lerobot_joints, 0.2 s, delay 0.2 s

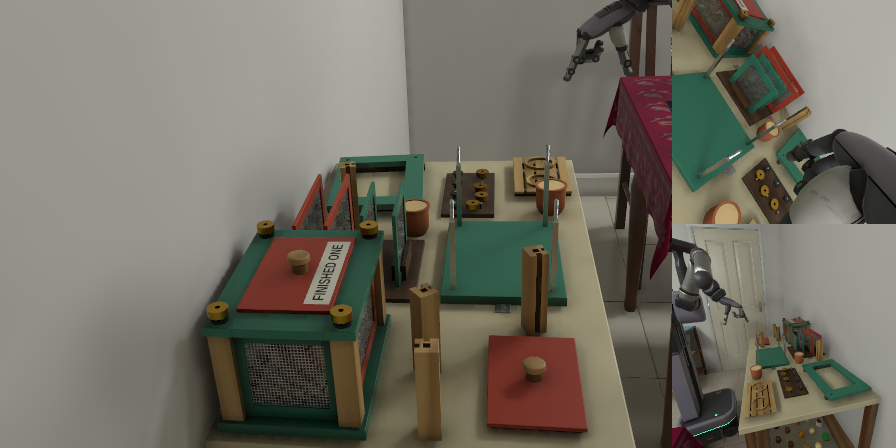R joints 150 18 -72 99 -110 63 71, 328 -520 279, 0 0 -100, 100 0 0, 61, tips 13 -11 103, 13 89 104, 5 37 63, -9 34 56. Torso joints 780. Base. Camera 726 747 661, 4 -90 -44, -100 0 -9
{"j1.pos": 150.5, "j2.pos": 18.2, "j3.pos": -72.2, "j4.pos": 99.4, "j5.pos": -110.3, "j6.pos": 62.8, "j7.pos": 70.9, "grip.pos": 75, "thumb_x.pos": 12.7, "thumb_y.pos": -10.6, "thumb_z.pos": 103.2, "index_x.pos": 12.9, "index_y.pos": 88.8, "index_z.pos": 103.9, "middle_x.pos": 4.7, "middle_y.pos": 36.7, "middle_z.pos": 62.8, "ring_x.pos": -8.7, "ring_y.pos": 33.5, "ring_z.pos": 55.6, "t1.pos": 780.1, "forward.pos": 0.0, "left.pos": 0.0, "turn_left.pos": 0.0}

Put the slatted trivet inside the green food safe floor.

{"j1.pos": 150.9, "j2.pos": 17.6, "j3.pos": -72.4, "j4.pos": 100.2, "j5.pos": -110.3, "j6.pos": 62.8, "j7.pos": 70.6, "grip.pos": 75, "thumb_x.pos": 12.5, "thumb_y.pos": -10.3, "thumb_z.pos": 103.3, "index_x.pos": 12.8, "index_y.pos": 88.9, "index_z.pos": 104.2, "middle_x.pos": 4.7, "middle_y.pos": 36.7, "middle_z.pos": 62.7, "ring_x.pos": -8.7, "ring_y.pos": 33.6, "ring_z.pos": 56.0, "t1.pos": 780.1, "forward.pos": 69.8, "left.pos": -55.5, "turn_left.pos": -8.7}
